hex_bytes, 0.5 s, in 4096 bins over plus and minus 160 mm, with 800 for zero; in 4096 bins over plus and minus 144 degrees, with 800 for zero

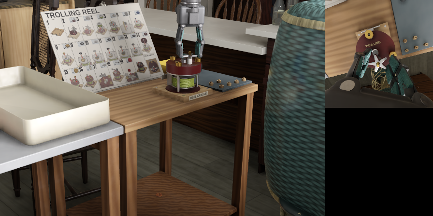R 91 324 1516, -1 100 0, 98 1 17, 50. Camera 473, 0 33 95, 100 -1 0

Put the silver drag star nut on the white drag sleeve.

7F0830804800800A44A03
